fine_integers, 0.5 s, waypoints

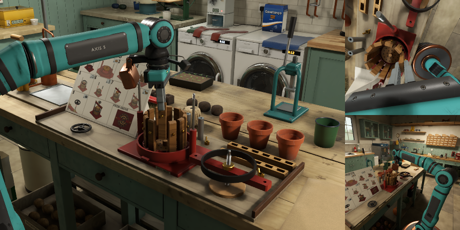R 539 26 214, 5 -5 -100, -63 -78 1, 11. Camera 15 -969 660, 45 80 -39, 87 -49 0
53894,2551,21401,29349,-10314,925,1068

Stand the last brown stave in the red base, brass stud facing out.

53870,2478,17294,29309,-10378,842,0
